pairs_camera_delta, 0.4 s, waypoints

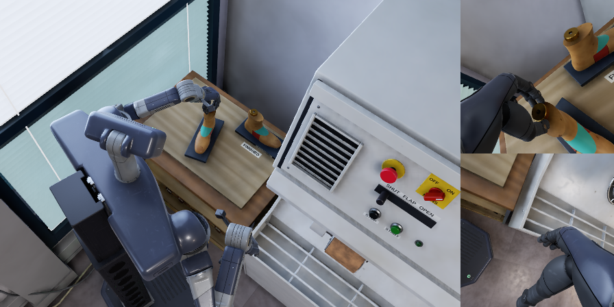R 14 337 1458, -39 66 64, 71 -23 67, 96, tips 15 -12 123, 21 106 124, 4 106 125, -13 107 122, -28 104 102. L -83 -190 1836, -5 50 87, -69 61 -39, 28, tips 15 -24 125, 24 -66 126, 7 -68 125, -10 -40 66, -22 -39 60. Base. Camera 1666, 6 -50 -86

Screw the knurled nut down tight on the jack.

R: position x=+0 y=+0 z=+0 | L: position x=+0 y=+0 z=+1 rotation rx=-1.7 ry=+17.1 rz=+30.3 grip=-16 thumb thumb_x=+0 thumb_y=-6 thumb_z=-1 index index_x=+0 index_y=+7 index_z=-1 middle middle_x=+0 middle_y=+4 middle_z=-1 ring ring_x=+0 ring_y=+0 ring_z=-1 little little_x=+0 little_y=+0 little_z=+0 | base forward=+0 left=+0 turn_left=+0.0
